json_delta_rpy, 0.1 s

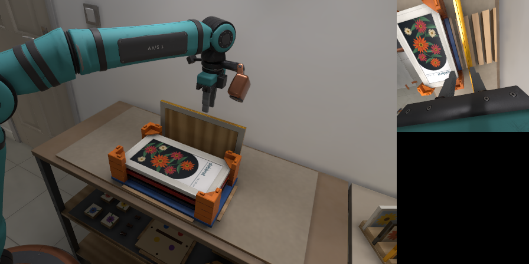R 668 -401 249, 0 0 -100, 100 -4 0, 33. Camera -9 -648 645, 76 31 -57, 42 -90 8

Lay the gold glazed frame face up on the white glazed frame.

{"arm": {"position": {"x": 3.5, "y": 4.8, "z": -4.3}}}
